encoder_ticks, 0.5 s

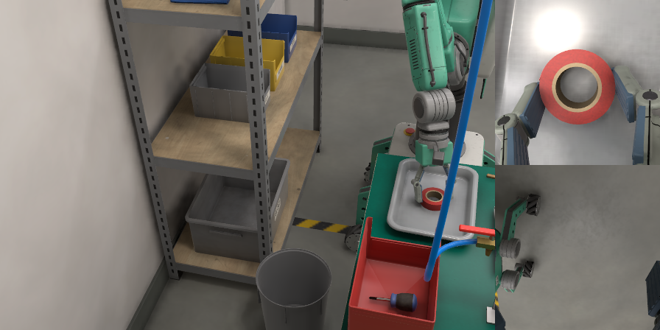R joints 137 64 50 117 109 86 -135, 417 -391 169, 0 0 -100, 0 -100 0, 116. L joints 164 13 -95 133 35 -16 -10, -14 690 172, -16 35 -92, 91 41 0, 60. Torso joints 32. Base. Camera -5 1826 1177, 29 -72 -64, -94 -33 -6
3610,2780,2621,3376,3284,3023,511,116,3911,2201,966,3562,2446,1864,1933,60,32,0,0,2048

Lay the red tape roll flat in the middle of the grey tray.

3610,2780,2621,3376,3284,3023,510,116,3901,2182,955,3557,2439,1832,1938,90,32,0,0,2048
